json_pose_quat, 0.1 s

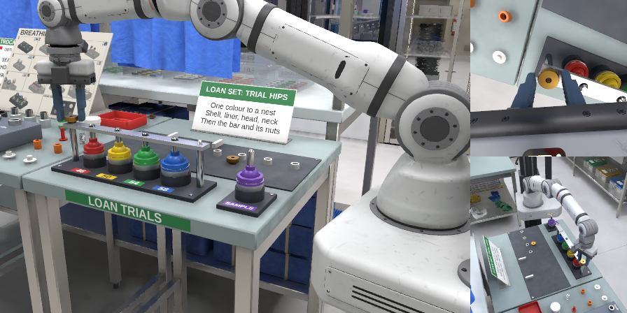R 781 178 114, 1 0 -100, -81 -59 0, 36. Camera -105 752 359, 57 -76 -32, -80 -60 2
{"arm": {"position": [0.781, 0.178, 0.114], "rotation": [0.001, 0.892, -0.452, 0.004], "gripper": 0.036}}

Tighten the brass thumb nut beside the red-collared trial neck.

{"arm": {"position": [0.781, 0.177, 0.113], "rotation": [0.000, 0.974, -0.226, 0.003]}}
